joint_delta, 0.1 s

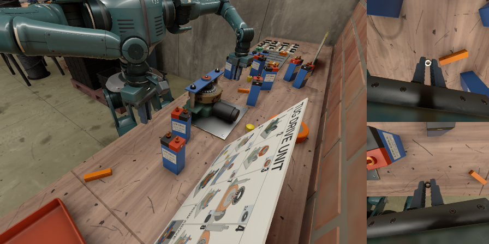R joints 100 43 -105 117 -87 80 -136, 391 -150 990, 0 0 -100, 49 -87 0, 12. L joints 78 102 -98 125 -99 72 118, 273 436 923, 1 -1 -100, 100 8 1, 12. Torso joints 441. Base. Camera 789 -303 1315, -62 46 -64, 59 80 1

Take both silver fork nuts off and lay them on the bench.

R458527471493445463520488 L486486454465474446517488
